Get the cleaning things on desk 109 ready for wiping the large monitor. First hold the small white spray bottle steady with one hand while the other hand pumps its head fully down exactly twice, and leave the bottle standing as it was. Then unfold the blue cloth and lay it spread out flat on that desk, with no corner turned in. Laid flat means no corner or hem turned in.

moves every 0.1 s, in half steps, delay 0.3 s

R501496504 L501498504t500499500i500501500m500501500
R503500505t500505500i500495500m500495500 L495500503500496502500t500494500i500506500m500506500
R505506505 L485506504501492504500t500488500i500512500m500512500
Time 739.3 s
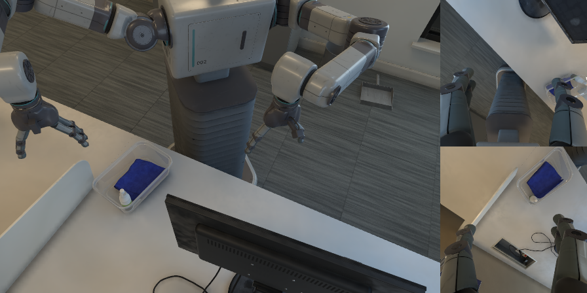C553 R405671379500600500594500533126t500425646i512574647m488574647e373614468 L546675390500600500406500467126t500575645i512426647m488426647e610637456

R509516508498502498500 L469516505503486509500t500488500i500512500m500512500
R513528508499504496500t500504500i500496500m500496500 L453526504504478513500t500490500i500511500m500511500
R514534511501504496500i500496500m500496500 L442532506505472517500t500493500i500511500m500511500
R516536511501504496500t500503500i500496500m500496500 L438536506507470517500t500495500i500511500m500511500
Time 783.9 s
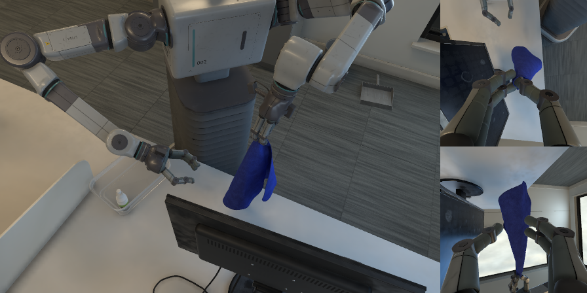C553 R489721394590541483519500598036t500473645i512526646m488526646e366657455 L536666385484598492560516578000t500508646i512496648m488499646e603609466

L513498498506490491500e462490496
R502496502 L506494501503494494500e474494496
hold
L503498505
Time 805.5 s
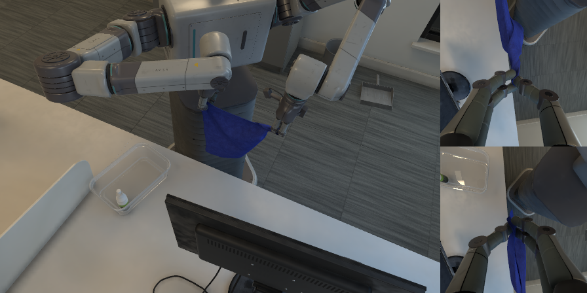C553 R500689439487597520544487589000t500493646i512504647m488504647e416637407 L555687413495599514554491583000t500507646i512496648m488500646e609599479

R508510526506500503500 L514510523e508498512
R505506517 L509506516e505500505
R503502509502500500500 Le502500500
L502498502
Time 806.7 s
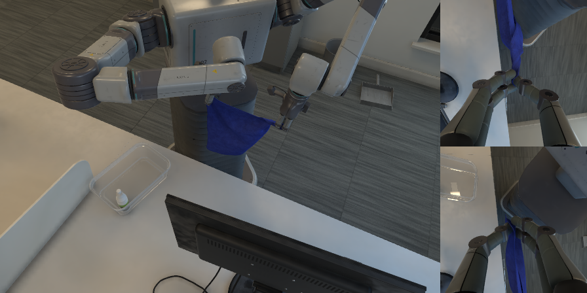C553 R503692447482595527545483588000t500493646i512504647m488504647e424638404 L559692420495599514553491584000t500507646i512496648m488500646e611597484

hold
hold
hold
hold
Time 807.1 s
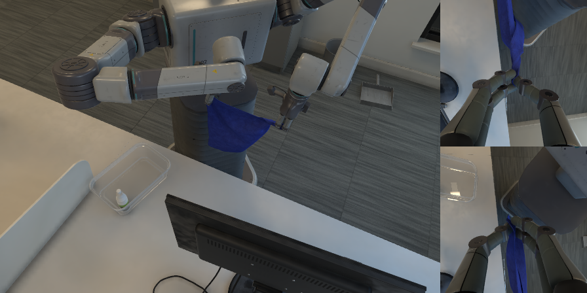C553 R503692447482595527545483588000t500493646i512504647m488504647e424638404 L559692420495599514553491584000t500507646i512496648m488500646e611597484

hold
hold
hold
hold
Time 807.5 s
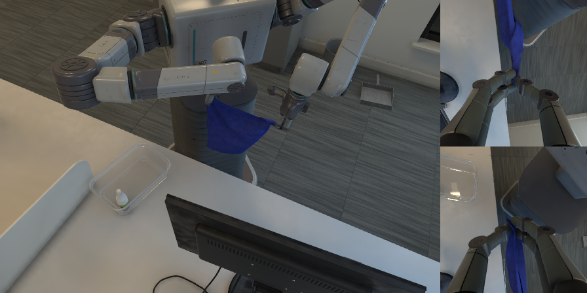C553 R503692447482595527545483588000t500493646i512504647m488504647e424638404 L559692420495599514553491584000t500507646i512496648m488500646e611597484

hold
hold
hold
hold
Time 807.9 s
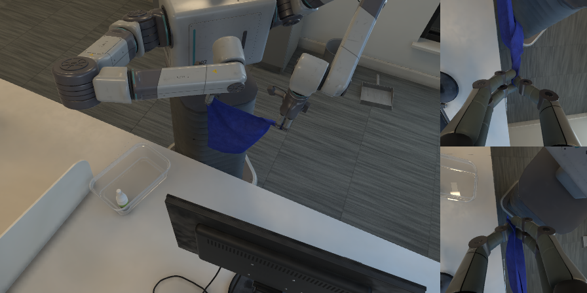C553 R503692447482595527545483588000t500493646i512504647m488504647e424638404 L559692420495599514553491584000t500507646i512496648m488500646e611597484

hold
hold
hold
hold
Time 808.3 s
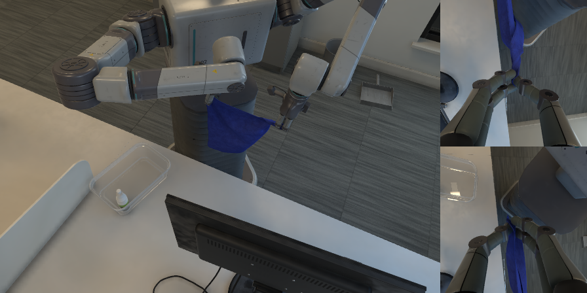C553 R503692447482595527545483588000t500493646i512504647m488504647e424638404 L559692420495599514553491584000t500507646i512496648m488500646e611597484

hold
L500496500498518502500
L498494502497536506500
L493490505497554508500
L486486508496572510500e525530486
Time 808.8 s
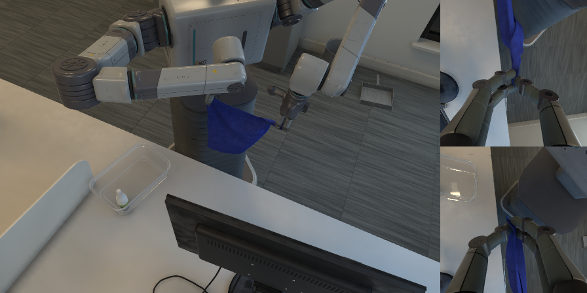C553 R503692447482595527545483588000t500493646i512504647m488504647e424638404 L559692420495599514553491584000t500507646i512496648m488500646e611597484

L480482511496586511500e529540483
R500500502 L476480512494594513500e523536484
L476482512494596513500
L480482511496596513500
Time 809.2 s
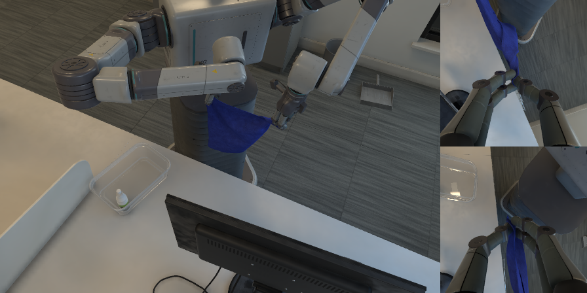C553 R503692447482595527545483588000t500493646i512504647m488504647e424638404 L557690421495599514581496559000t500507646i512496648m488500646e615601483

L488490508496598513500
L497496504494598513500
L500498500494596513500e512528488
L500496502496594513500
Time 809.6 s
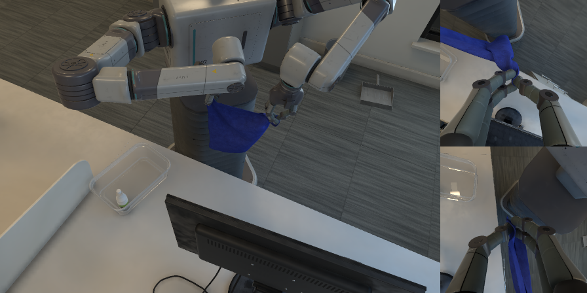C553 R503692447482595527545483588000t500493646i512504647m488504648e424638404 L552687423495599514599507491000t500507646i512495648m488500646e620607481

L500496502496596513500
L502498502494598513500
L500498502494598513500e506526487
L500498502494598513500
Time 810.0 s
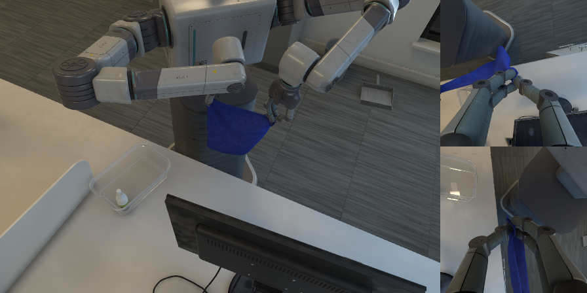C553 R503692447483595527545483588000t500493646i512504647m488504647e424638404 L552686424494599514560515421000t500507646i512495648m488500646e624616478

L500496502494596513500
L499498504496598513500e506528489
L500498502496596513500
L500498502496598513500
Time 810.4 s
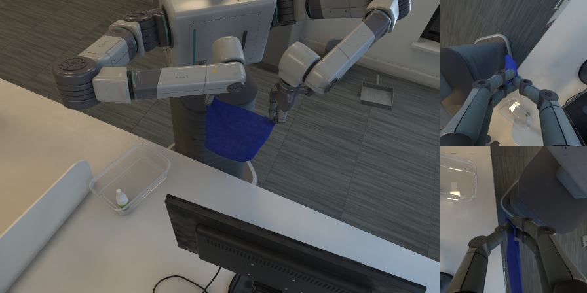C553 R503692447483595527545483588000t500493646i512504647m488504647e423638404 L552686423495599514499514401000t500507646i512495648m488500646e626620477

L500496502494596513500e503518492
L497496504494596513500
L499496504494598513500e503516494
L499500504496598513500e503516494
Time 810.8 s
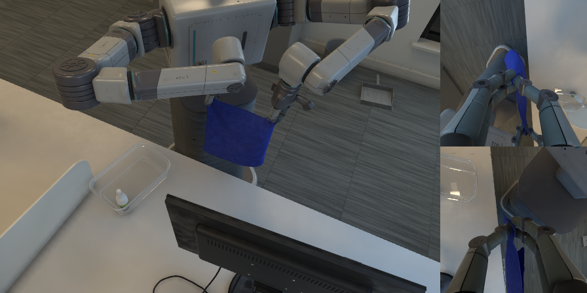C553 R503692447482595527545483588000t500493646i512504647m488504648e423638404 L552687423495599515426506433000t500507646i512495648m488500646e628626475

L500498500496596513500
L500496500494594513500e499514494
L499498504494596513500
L499496504496598513500
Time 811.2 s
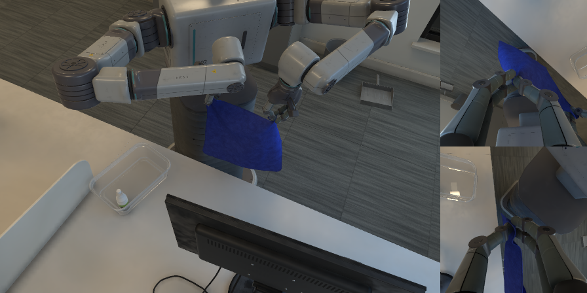C553 R503692447482595527545483588000t500493646i512504647m488504648e424639404 L552687424495599514400495501000t500506646i512496648m488500646e629630474

L502502502496598513500
L506504499496598513500e503522494
L515510494496596513500
L522516492496596513500
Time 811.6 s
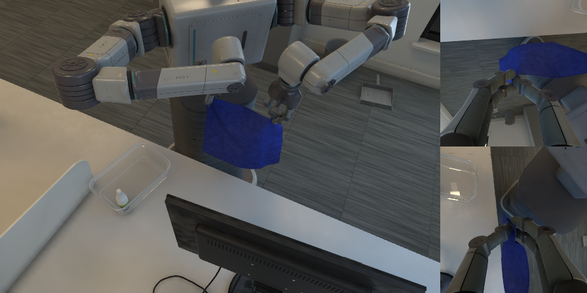C553 R503692447483595527545483588000t500493646i512504647m488504648e423638404 L552687424495599514427487567000t500506646i512496648m488500646e629635472

L524516492496590513500e510524504
L517512493496578511500e508518503
L511506498494562509500e504514501
L504504501497544506500e504512501
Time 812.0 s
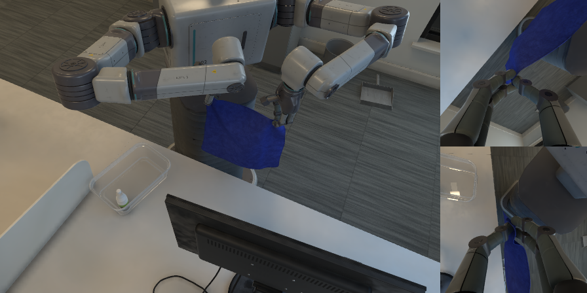C553 R503692447483595527545483588000t500493646i512504647m488504648e424638404 L555689422496599514483485597000t500506646i512496648m488500646e631639472

L500498500497524504500
hold
hold
hold
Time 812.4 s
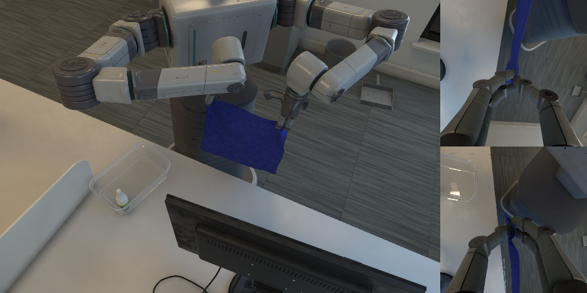C553 R503692447482595527545483588000t500493646i512504647m488504648e423638404 L558692421495599514532489594000t500506646i512496648m488500646e632642473

hold
hold
hold
L498498502
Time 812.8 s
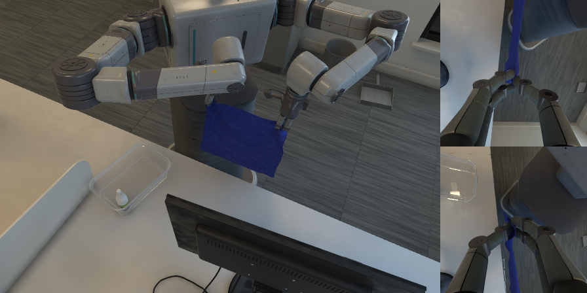C553 R503692447482595527545483588000t500493646i512504647m488504648e423638404 L558692421495599513533489594000t500506646i512496648m488500646e632642473

hold
hold
hold
hold
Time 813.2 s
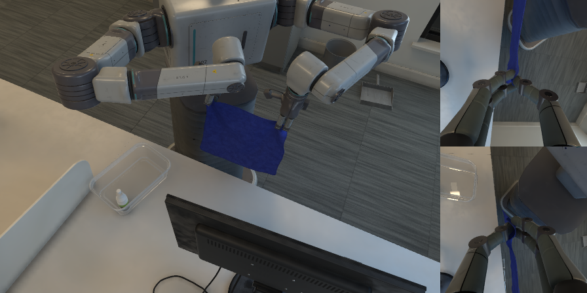C553 R503692447482595527545483588000t500493646i512504647m488504648e423638404 L558692421495599513533489594000t500506646i512496648m488500646e632642473

hold
hold
hold
hold
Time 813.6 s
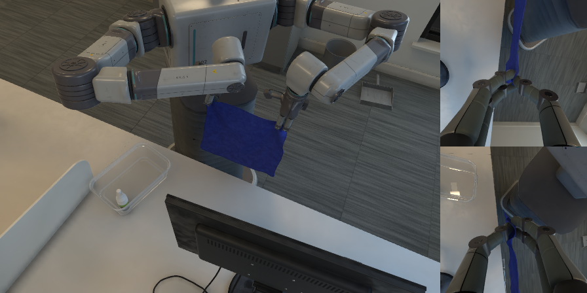C553 R503692447482595527545483588000t500493646i512504647m488504648e424638404 L558692421495599513533489594000t500506646i512496648m488500646e632642473

hold
hold
hold
hold
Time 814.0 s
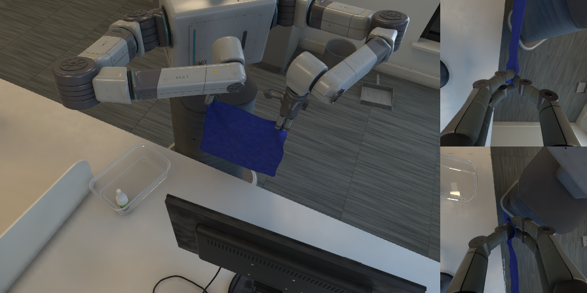C553 R503692447482595527545483588000t500493646i512504647m488504648e424638404 L558692421495599513533489594000t500506646i512496648m488500646e632642473

hold
hold
hold
hold
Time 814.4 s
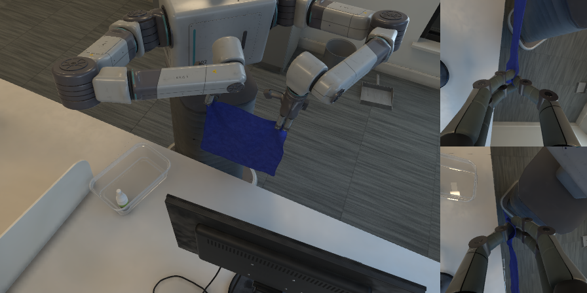C553 R503692447482595527545483588000t500493646i512504647m488504648e423638404 L558692421495599513533489594000t500506646i512496648m488500646e632642473

hold
hold
hold
hold
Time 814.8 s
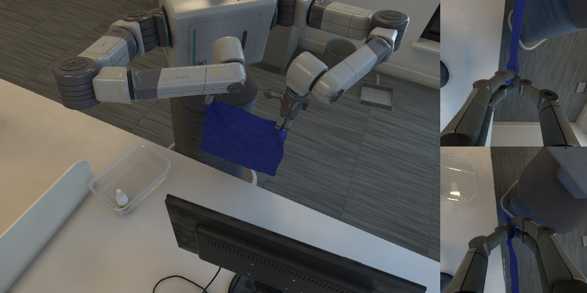C553 R503692447482595527545483588000t500493646i512504647m488504648e423638404 L558692421495599513533489594000t500506646i512496648m488500646e632642473

R500508502 L500510502
R500522502 L500524502500498498500
R498544502 L500544500498494498500
R498560500 L500560500498492498500
R498568500 L500568500498492498500
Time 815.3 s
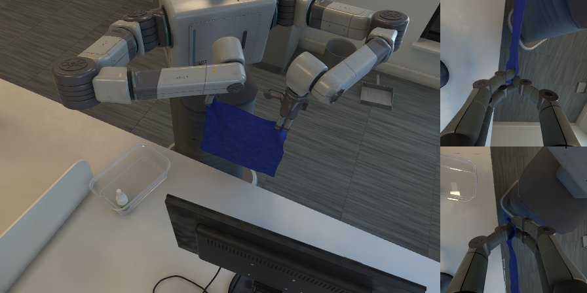C553 R503694447483595527545483588000t500493646i512504647m488504648e424639404 L558693421495599513532489594000t500506646i512496648m488500646e632643473

R496574499 L498572498496492497500e497522493
R492568488496500499500 L494568487494494499500
R484562475492500499500 L486562473492496501500
R473556455488500498500 L475556453489496502500
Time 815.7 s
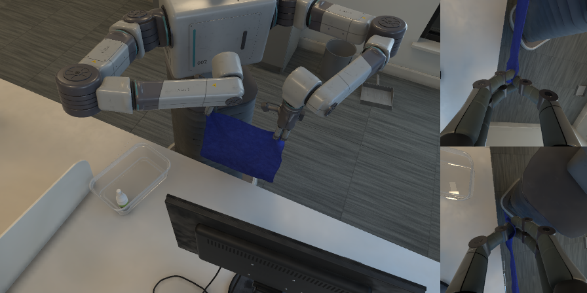C553 R503706446482595527545483588000t500493646i512504647m488504648e424644403 L558705420496599512527489596000t500506646i512496648m488500646e633647473

R464552437484500497500e455506515 L466552435485498506500
R459548428482498497500 L462548427483500507500
R458546426482498497500 L460544424483500507500
R459544428480500499500 L460544424482500509500
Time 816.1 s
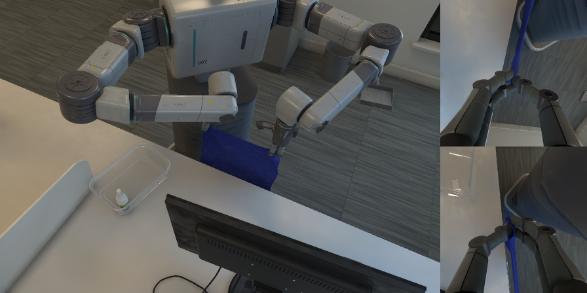C553 R500720440483596523545487589000t500493646i512504647m488504648e420650403 L555720414496600507524494597000t500506646i512496648m488500646e630652469

R459542428478500498500 L460544422480500509500
R460540426478498498500 L460540424480500509500
R459538428478498496500 L459536428478500510500
R459536430478498496500 L461536429478500510500
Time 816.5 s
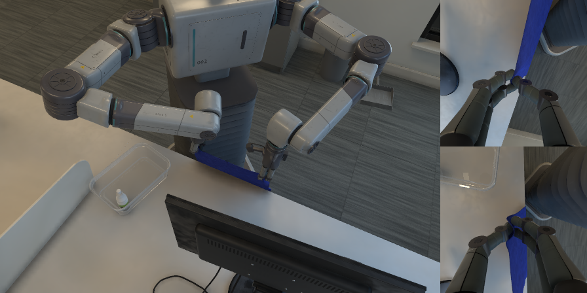C553 R491731424485598510544498590000t500493646i512504647m488504648e409651407 L546731397490599495523507597000t500506646i512496648m488500646e622659461

R459536428478498496500e470502519 L462536427478500510500
R461536430478498498500 L463536429478500510500
R463536433478498498500 L465538431478500510500
R468536440480498499500 L468534438478500508500
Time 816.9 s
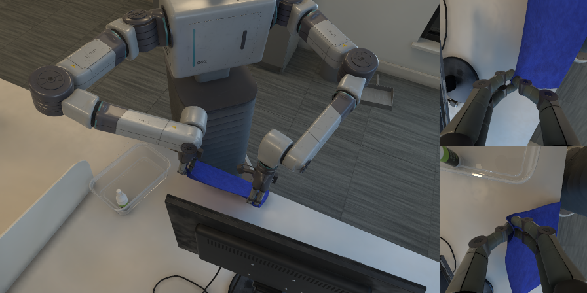C553 R480742405487599492543513590000t500493646i512504647m488504648e398653413 L536741377482596479522524594000t500506646i512496648m488500646e611668454

R473534447480498497500 L473532447480500509500
R477532456482498499500 L477532456482500509500
R478534460482498499500 L481534458483500507500
R484532465484498499500 L484532463485498506500
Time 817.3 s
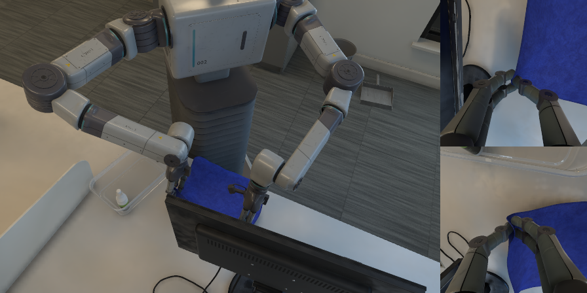C553 R473749391489597479542524588000t500493646i512504647m488504648e394655416 L529749364477592467520538590000t500506646i512496648m488500646e604674452

R483530467486498500500 L485530469487498506500
R488524474490498500500 L486526473489500504500
R489520480492500501500 L490522478493500503500
R491518484494500501500e512502492 L492516485495500503500
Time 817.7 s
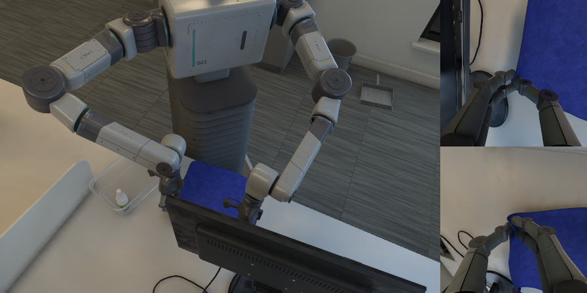C553 R468758380490593466540535584000t500493646i512504647m488504648e393658417 L524758353472585456517550585000t500506646i512496648m488500646e595682451

R492516485 L494514487
R496508489496500499500 L496510489496500501500
R497506495 L495506495
L500500500
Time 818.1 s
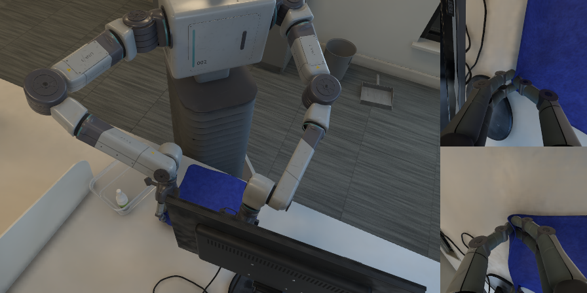C553 R465763375490591461540540583000t500493646i512504647m488504648e394659416 L522763348470583452516554583000t500506646i512496648m488500646e589686450

hold
R502496502
hold
hold
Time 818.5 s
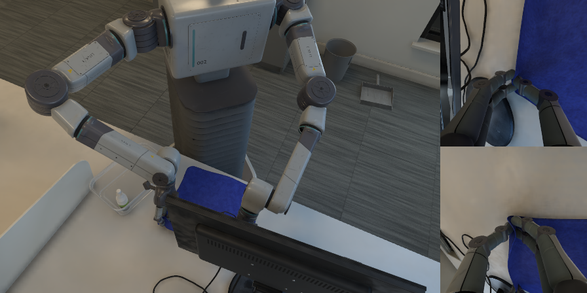C553 R465765374491591459540541582000t500493646i512504647m488504648e394659416 L521765346469582451516555582000t500506646i512496648m488500646e587687450

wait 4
Rt500516492i500488494m500488494 L501494504t500485492i500513493m500507496
R500494500t500503496i500500497m500500497 Lt500497496i500501496m500496499
Rt500489499i500514499m500514499 L502492502t500511499i500487498m500483501
R500494500t500483500i500518500m500518500 L502490502t500517500i500483499m500479501
R498492500t500482500i500519500m500519500 L502490502t500518501i500482500m500478502
R498492498t500490500i500510500m500510500 L501490504t500510501i500490501m500489501
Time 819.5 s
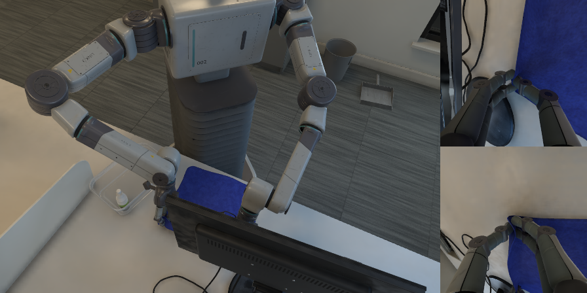C553 R465765373491591459540541582000t500493646i512505647m488505647e394659416 L521764346469582451516555582000t500506645i512496648m488499645e588687450

R500492498t500497500i500504500 L501490504t500503500i500497500m500496500
R500492498 L502490502m500501500
R498492500t500501500 L502488502t500499500
R498490500 L501484504
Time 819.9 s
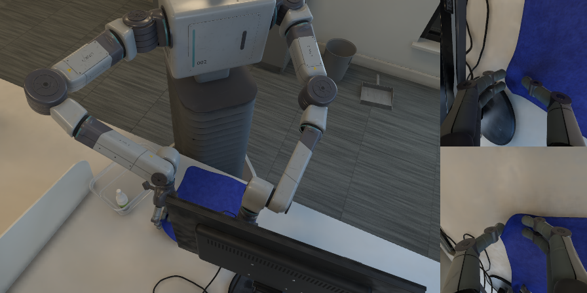C553 R464764373491591459540541582030t500476645i512523646m488523646e394659417 L521763346469582451516555582028t500523645i512478647m488478646e588686450

R500482500 L503476507
R502474500 L503466509
R502462502 L508454512
R501450504 L515446517
